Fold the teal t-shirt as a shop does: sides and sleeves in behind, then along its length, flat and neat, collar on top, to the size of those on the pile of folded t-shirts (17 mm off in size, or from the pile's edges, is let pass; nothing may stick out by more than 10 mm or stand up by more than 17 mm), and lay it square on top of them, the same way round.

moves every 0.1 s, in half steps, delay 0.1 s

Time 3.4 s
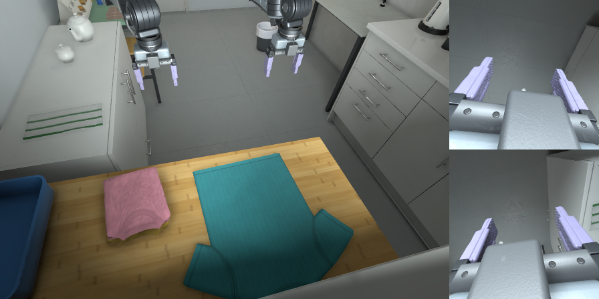C550 R452621422500600500402500478094e408577500 L556622445500600500402500478094e525577529

hold
B502504500
B509515500
B517529499
B523540499
B526545499
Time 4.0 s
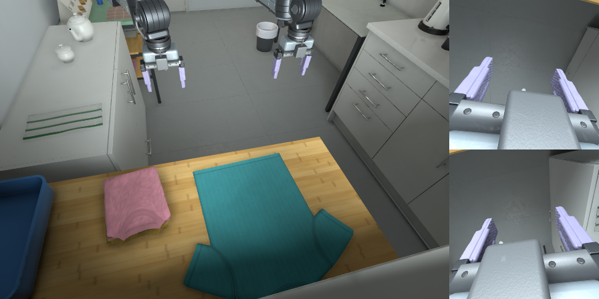C550 R461621419500600500402500479094e415577498 L565623442500600500402500478094e532577527

B525543499
B521536500
B515525500
B507511500
hold
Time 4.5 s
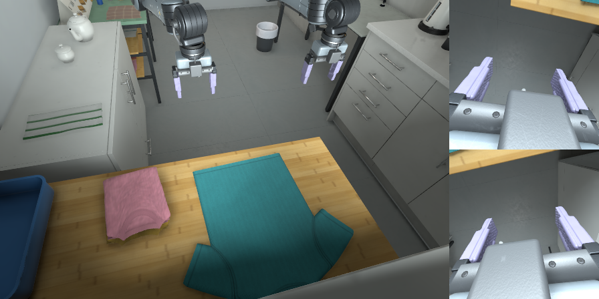C550 R483621412500600500402500479094e438577490 L587622434500600500402500479094e555577520

hold
hold
hold
hold
R503498492 L493498489
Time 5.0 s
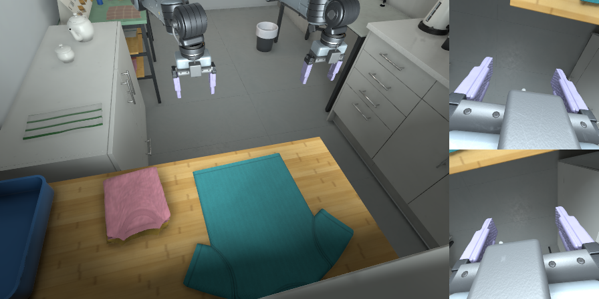C550 R482621412500600500402500479094e438577490 L586622435500600500402500479094e555577519

R506494482 L484494478
R509492473 L479492470
R509492471500498500500 L477492466
R511490467 L472488459500498500500
R514488459 L466486451
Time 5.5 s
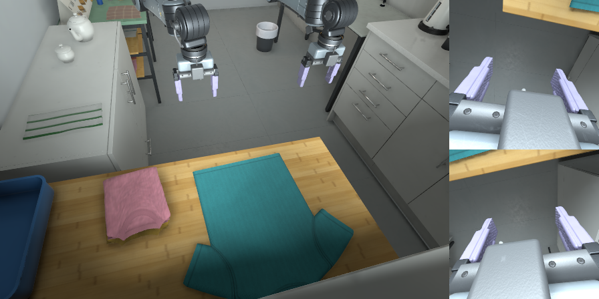C550 R484619406500600500402500478094e440575486 L581621428500600500402500478094e556576515

R517486451 L459484442
R517484445500498500500 L454484435500498500500
R520484442 L450482429
R522484440500498500500 L447480425
R522482436 L447478423500498500500
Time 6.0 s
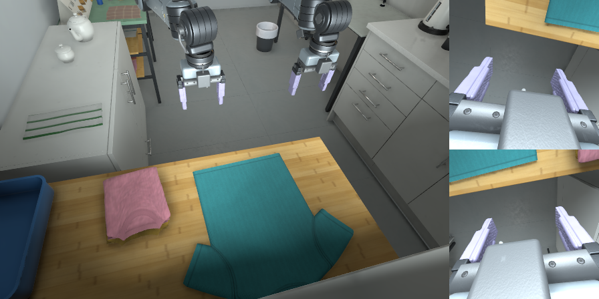C550 R489615392500600500403500477094e446570473 L568616410500600500403501477094e556572501

R520482436498498500500 L447480425
R520482440 L451480427498498502500
R519484446500498500500 L452482433498498502500
R517486451 L457484442
R514486457 L463486448
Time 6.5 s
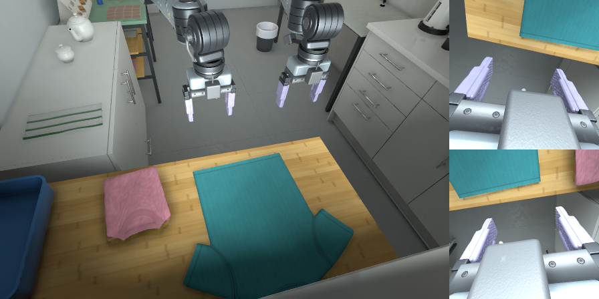C550 R495611375500600500403500475094e453559457 L555611390500600500403500475094e551563482

R511490465500498500500 L470490457500498500500
R511492471 L475490464
R508492477 L479492470
R508494481 L482494476
R505498488 L489496487
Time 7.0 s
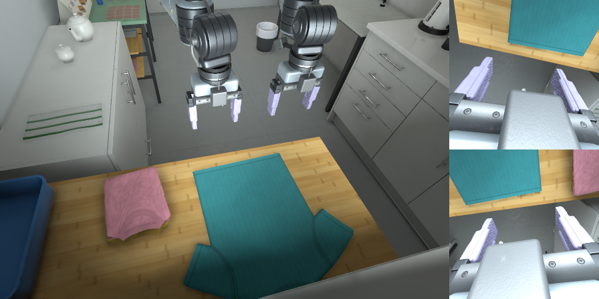C550 R498608367500600500403500474094e457550448 L547608380500600500403500474094e547553471

R500498496 L496498496
hold
hold
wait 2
R500504500 L502502500
R500510500e500512502 L500510500e500510500
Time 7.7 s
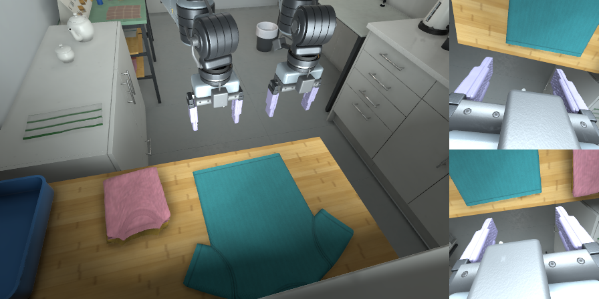C550 R498608366500600500403500474094e458548447 L546608379500600500403500474094e547551469

R500518500e500524502 L500520500e500520500
R500528502e498532502 L500528502e500530500
R500536500e498538500 L500536500e500536500
R500546500e500542500 L500546500e500542500
R500554500e500544500 L500552500e500542500
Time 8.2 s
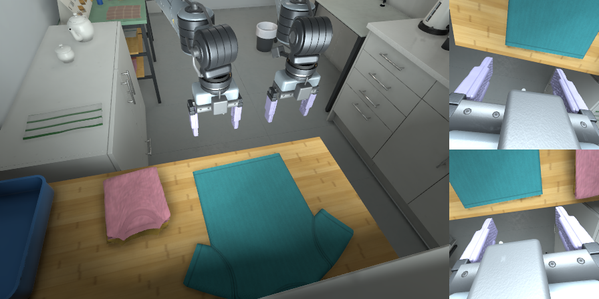C550 R498614366500600500403500474094e457554447 L546614379500600500403500474094e547557469

R502550500e500542500 L500550500e500542500
R500546500e500542500 L500546500e500542500
R500542500e500542502 L500542500e500542500
R500542500e500542502 L500540500e500542500
R500542500e500542500 L500542500e500542500
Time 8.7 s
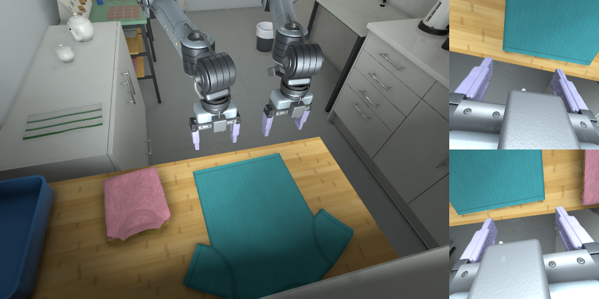C550 R498628366500600500403500474094e458566447 L546628379500600500403500474094e546569469

R500538500e498544502 L500540500e500542500
R500540500e498544502 L500540500e500542500
R500542500e500544500 L500540500e500542500
R500544500e500544500 L500542500e502542500
R500542500e500542500 L500542500e502542500
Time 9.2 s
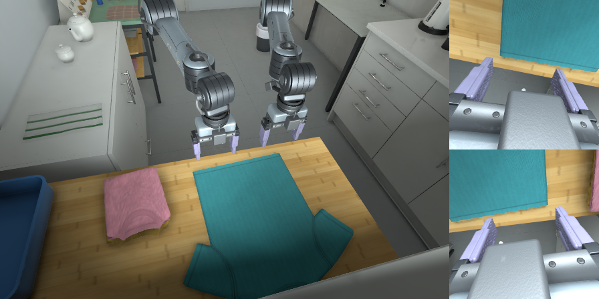C550 R498639366500600500403500474094e457578447 L546639379500600500403500474094e546581469

R500542500e500542500 L500542500e500540500
R500540500e500542502 L500542500e500542500
R500542500e500542500 L500542500e500542500
R500542500e498542500 L502542500e500542500
R500540498e498542500 L500540500e500542500
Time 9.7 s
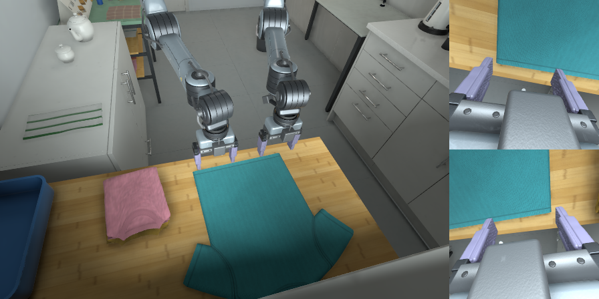C550 R498651366500600500403500474094e458590447 L546651379500600500403500474094e546593469

R500542498e500544502 L498542500e500542500
R500544500e500544502 L500544500e500542500
R500540502e500544502 L500540500e502542500
R500530500e498544502 L500530500e502542500
R500520498e500534502 L500520500e502532500
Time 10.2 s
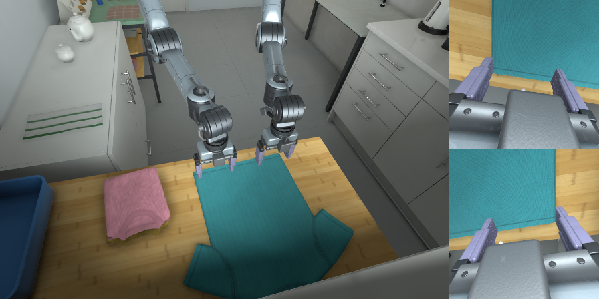C550 R498663366500600500403500474094e458601447 L546663379500600500403500474094e547604469

R500510498e500514504 L500510500
Re500500502
hold
hold
L500502500
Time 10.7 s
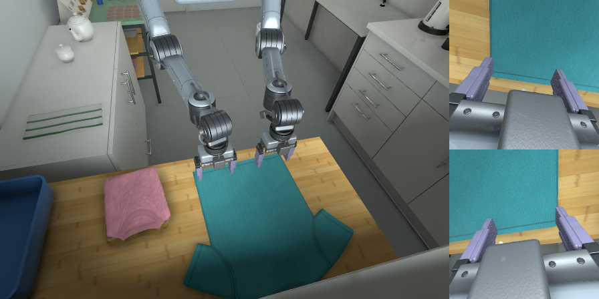C550 R498665366500600500403500474094e458606447 L546665379500600500403500474094e547609469

hold
R500504500 L500504498
R500508500 L500508500
R500514500 L500514500
R500518500 L500520500
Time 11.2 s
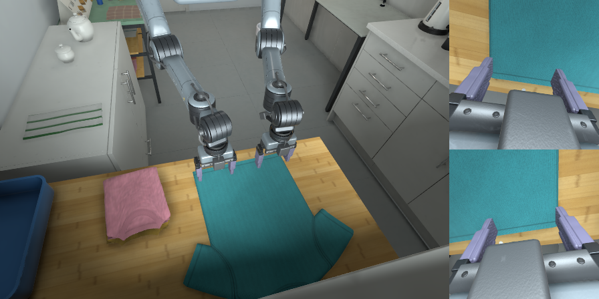C550 R498666366500600500403500474094e458605446 L546666379500600500403500474094e547609469

R500524500 L500524500
R500528500 L500528500
R500532500 L500530500
R500532500498500498500 L498530500
R500528500 L498528500
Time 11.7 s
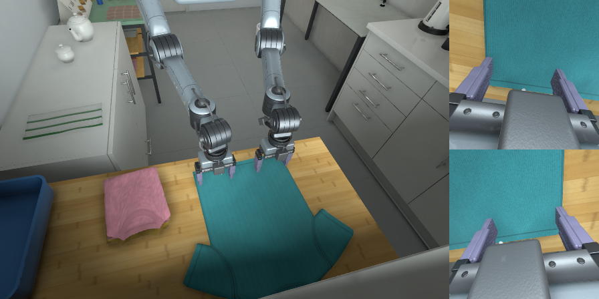C550 R498673366500600501403500474094e458604446 L546673379500600500403500474094e546608468

R498526502 L500526502
R500518500 L500520500
R500514500 L500514500
R500510500 L500510500
hold
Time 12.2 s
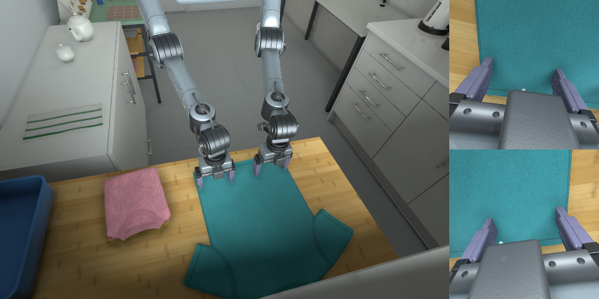C550 R498678366501600500403500474094e458604445 L546678378500600500403500474094e546607467

hold
hold
L500508504
R497506506 L499508506
L499506506
R497506508 L499506508
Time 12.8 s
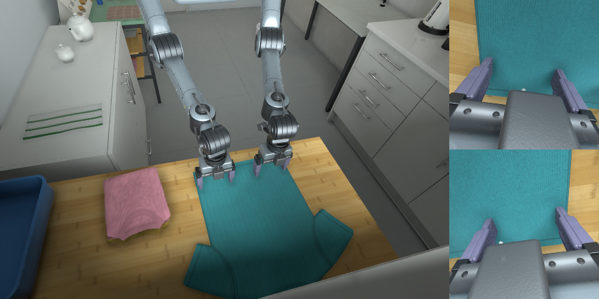C550 R498678365500600499403500474094e458604445 L546678378500600500403500474094e546607467

R497506510 L497506510
R497506514 L497506514
R495506516 L497506516
R495506516 L496506518
R494506518 L496506520
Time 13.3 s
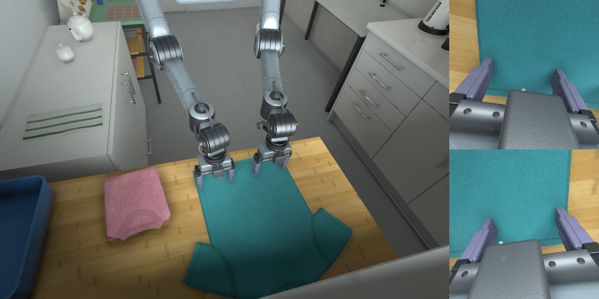C550 R498678367501600499403500474094e457606447 L546678380500600499403500474094e546609469

R494506522 L496506522
R494506526 L494506524
R493506528 L493506528
R491506529 L495506530
R491506531 L493506531
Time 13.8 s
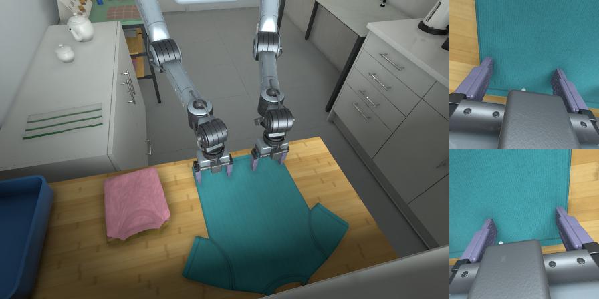C550 R496678372501600499403500474094e455612452 L544678385500600499403500474094e545614475

R491506533 L491506533
R491506535 L491506535
R491506533 L493506533
R491506531 L493506531
R491506529 L493506529
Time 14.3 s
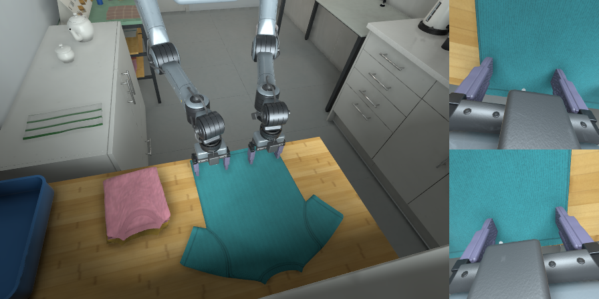C550 R494678379501600499403500474094e452619460 L542678392500600499403500474094e546620482

R491506527 L493506529
R494506526 L494506526
R494506524 L496506524
R494506522 L496506522
R496506518 L496506520
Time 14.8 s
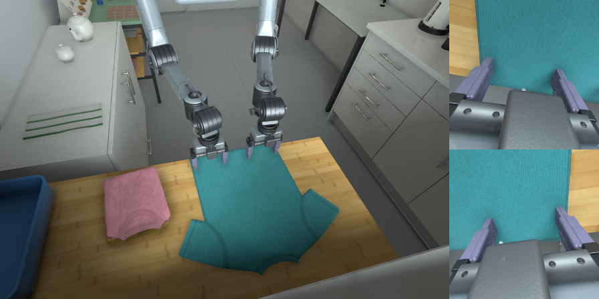C550 R493678385501600499403500474094e450623465 L541678398500600499403500474094e546624488

R497506514
hold
hold
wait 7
R497496506 L499502506
R497484506 L499500506
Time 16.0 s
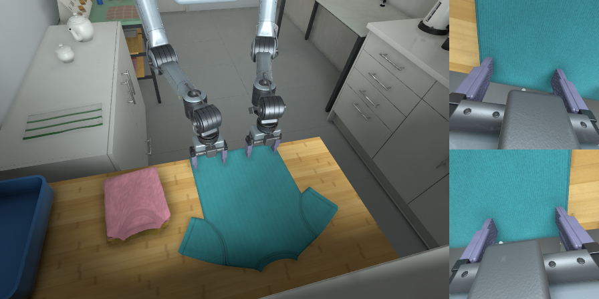C550 R492678386501600499403500474094e449624467 L541678399500600499403500474094e546625489

R500476502 L500496504
R500474498500498500500 L500492502
R500476498494494499500 L500490500
R502480498486490497500 L500490500
R502482500482488494500 L500490500
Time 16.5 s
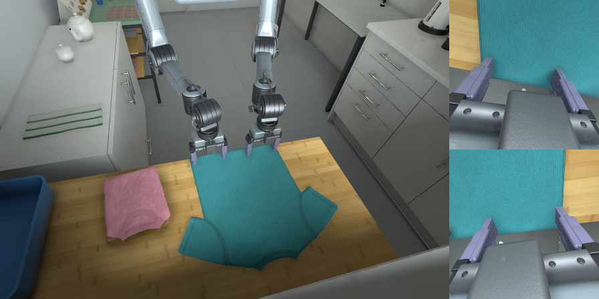C550 R492673386501600498404500472094e449625467 L541677400500600500403500474094e546625490

R502482500478486494500 L500488500
R504482502478484494500 L500486500
R504482504478484494500 L500484500500500500497
R504480504476484494500 L504482498498498498500
R505480507476484494500 L508480497494498497494
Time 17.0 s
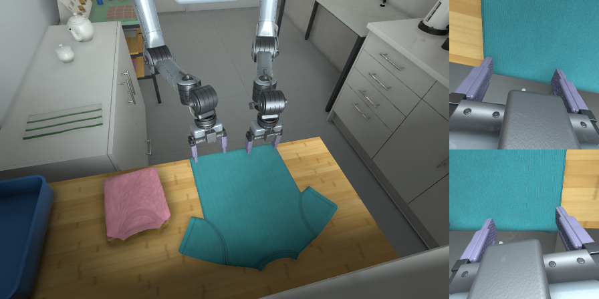C550 R493667387508597479409499459094e443629475 L541673400500600500403500474094e547625489

R505482509476484494500 L515476493492498497500
R507482511476482494500 L523472490492496497496
R507482511476482494500 L534468485492496497500
R509482511475484492500 L544466482492496497496
R509482513475484492500 L552462479490496495500
